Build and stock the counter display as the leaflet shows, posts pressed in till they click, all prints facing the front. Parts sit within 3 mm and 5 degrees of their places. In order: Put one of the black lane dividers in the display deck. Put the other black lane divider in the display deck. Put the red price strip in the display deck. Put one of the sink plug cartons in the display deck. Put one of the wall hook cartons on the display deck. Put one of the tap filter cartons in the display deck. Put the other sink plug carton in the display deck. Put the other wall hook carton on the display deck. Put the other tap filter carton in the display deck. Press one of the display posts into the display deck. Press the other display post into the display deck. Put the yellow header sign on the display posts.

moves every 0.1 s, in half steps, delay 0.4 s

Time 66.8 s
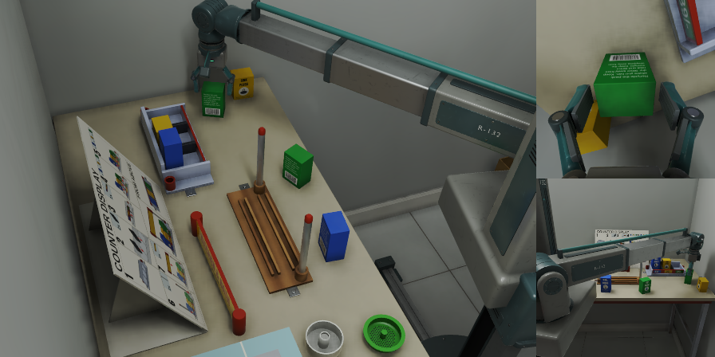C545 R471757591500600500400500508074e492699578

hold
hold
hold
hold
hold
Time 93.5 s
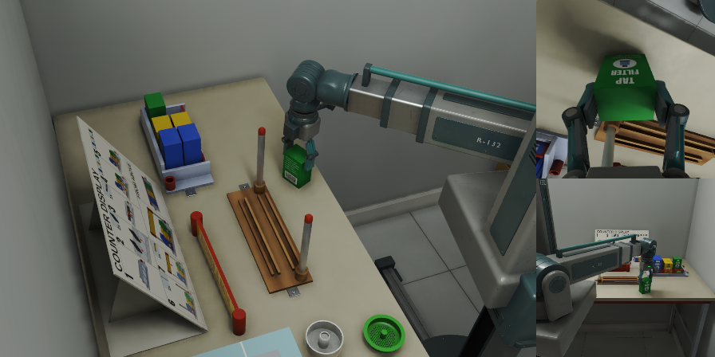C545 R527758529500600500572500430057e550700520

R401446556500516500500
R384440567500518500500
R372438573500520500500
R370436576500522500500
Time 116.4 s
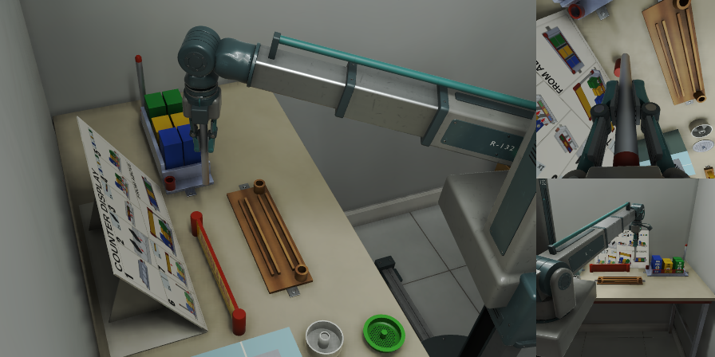C545 R471720499500600499600500497015e498667494

R457542534
R480556517
R493562507
R499546501
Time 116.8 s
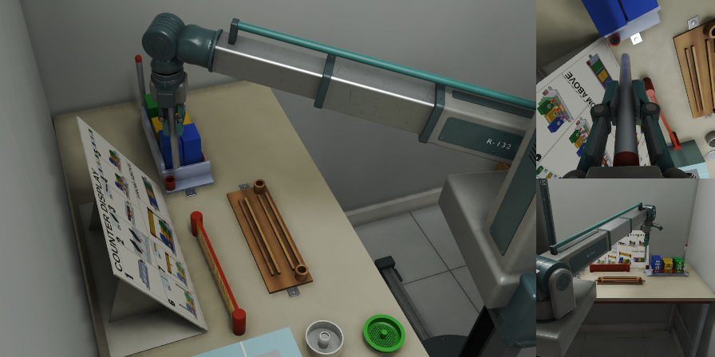C545 R454723513500600499600500497015e480669507

R500524500
hold
hold
hold
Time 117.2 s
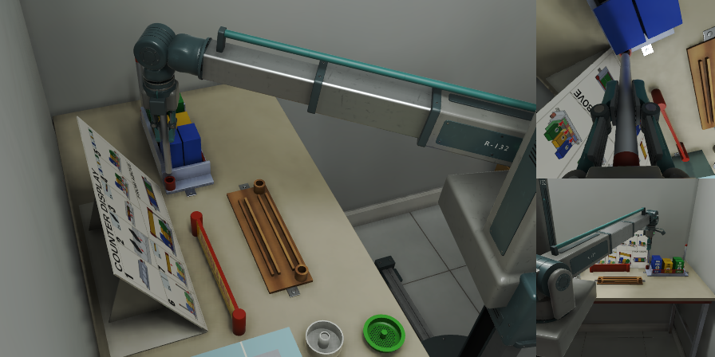C545 R450733516500600499600500497015e474677511

hold
R500512500
R500524500
R500536500
R500540500
R500542500
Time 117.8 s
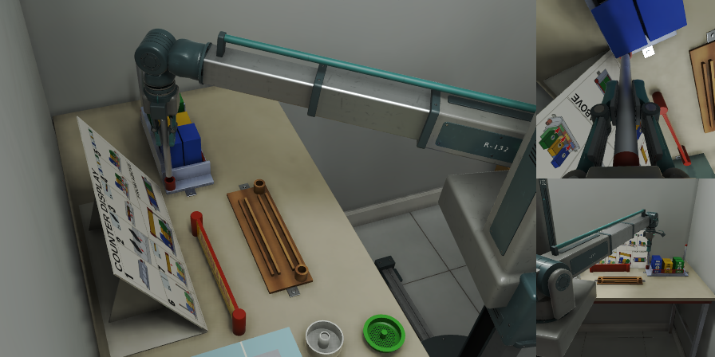C545 R450735516500600500600500497015e474680511

R500542500
R500536500
R500530500
R500526500
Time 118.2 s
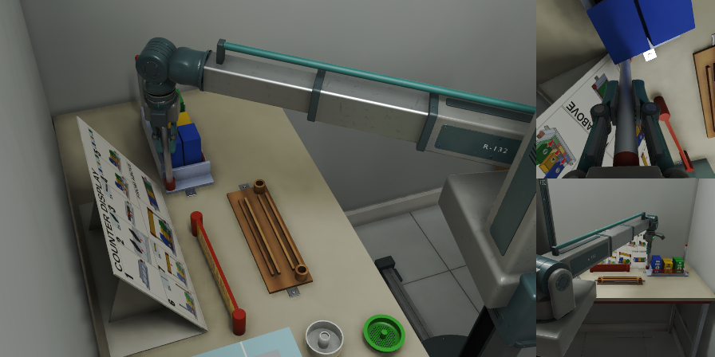C545 R450740516500600500600500497015e474684511

R500530500
hold
R496504501500500500500
hold
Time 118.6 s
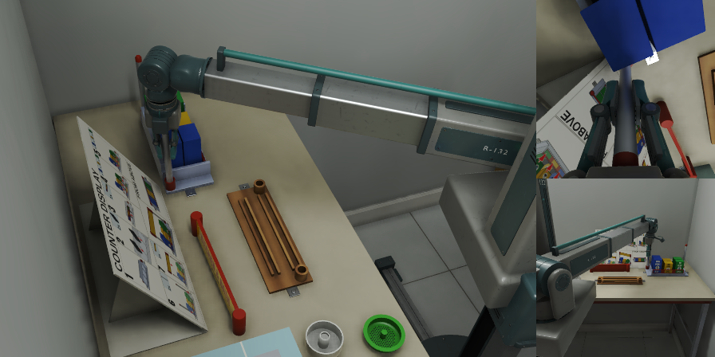C545 R450744516500600500600500497015e474689511

hold
hold
hold
R497500500
R497498500
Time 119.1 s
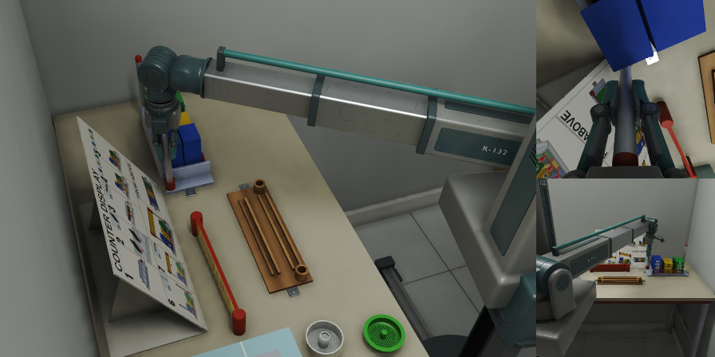C545 R450744516500600500600500497014e475688511

hold
hold
R497498500500500500510
hold
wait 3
